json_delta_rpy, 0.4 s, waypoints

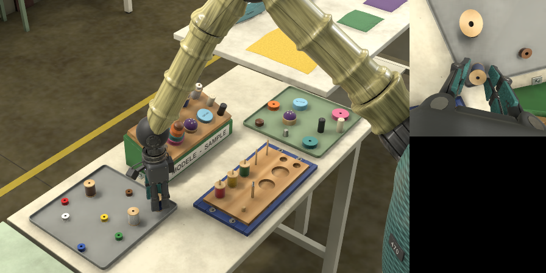R 646 -481 42, -1 0 -100, 10 -99 0, 41. Base. Camera 794 785 1204, -18 -78 -60, -98 22 0

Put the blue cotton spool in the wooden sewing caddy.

{"arm": {"position": {"x": 0.1, "y": -0.4, "z": -0.6}, "grip": 0.01}, "base": {"forward": -0.1, "left": 0.0, "turn_left": 0.0}}
